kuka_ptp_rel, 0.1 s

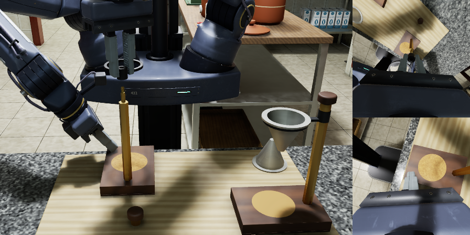R joints 45 58 47 108 -39 47 -86, 391 -128 831, -19 55 -82, 94 33 0, 0. L joints -43 53 -12 59 -7 80 67, 506 -85 1054, 0 1 -100, 51 -86 -1, 19. Torso joints 529. Base. Camera 1166 -36 1271, -90 7 -43, 7 100 1

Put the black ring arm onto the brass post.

R: GRIP(0.3)
L: PTP_REL {A1 0.01, A2 0.10, A3 0.00, A4 0.02, A5 0.01, A6 -0.12, A7 0.02}
L: GRIP(6.6)
